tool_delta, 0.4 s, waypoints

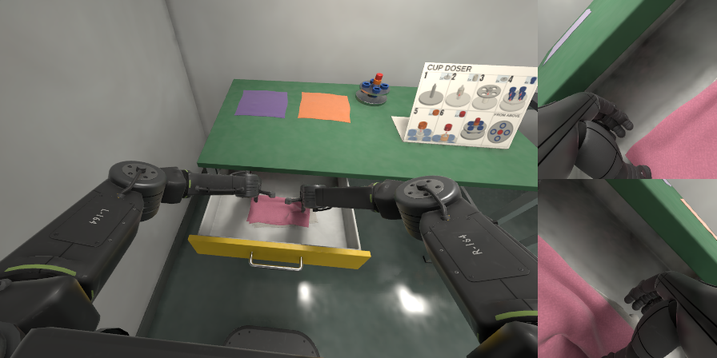R 134 690 458, 0 100 0, 9 0 100, 65, tips 13 0 104, 18 78 106, 3 78 106, -11 79 102, -24 80 90. L -46 671 480, 0 100 0, -9 0 -100, 44, tips 13 -11 104, 18 -68 105, 3 -67 106, -10 -68 102, -23 -70 92. Base. Head 5 50. Camera 1441, 0 77 64, 100 0 0

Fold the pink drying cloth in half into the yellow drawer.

R508494474500500500499t500500500i500500500m500499500r500500500l500500500 L492501483500501500501t500500500i500499500m500500500r500500501l500500500 B500500500
